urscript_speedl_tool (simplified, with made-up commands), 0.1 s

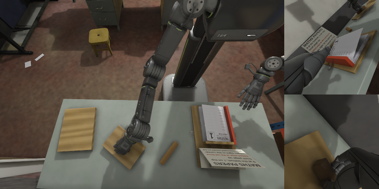R -127 726 41, -29 94 18, -53 0 -85, 15, tips 14 26 104, 18 54 105, 3 53 105, -10 52 102, -23 50 92. L 512 695 282, -16 95 -26, 50 31 81, 26, tips 47 -87 63, 22 -121 81, 4 -129 86, -15 -122 82, -33 -103 71. Base. Camera 1484, -4 91 41, 100 4 0

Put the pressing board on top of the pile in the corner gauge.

right: speedl(in_tool([-0.040, -0.001, -0.121, 0.00, 0.00, 0.00]), a=5)
right: rq_move(255)
right: set_thumb([0.000, 0.000, 0.000])
right: set_index([0.000, 0.000, 0.000])
right: set_middle([0.000, 0.000, 0.000])
right: set_ring([0.000, 0.000, 0.000])
right: set_little([0.000, 0.000, 0.000])
left: speedl(in_tool([0.000, 0.000, 0.000, 0.00, 0.00, 0.00]), a=5)
left: rq_move(173)
left: set_thumb([0.000, 0.000, 0.000])
left: set_index([0.000, 0.000, 0.000])
left: set_middle([0.000, 0.000, 0.000])
left: set_ring([0.000, 0.000, 0.000])
left: set_little([0.000, 0.000, 0.000])
set_base([0.000, 0.000, 0.00])
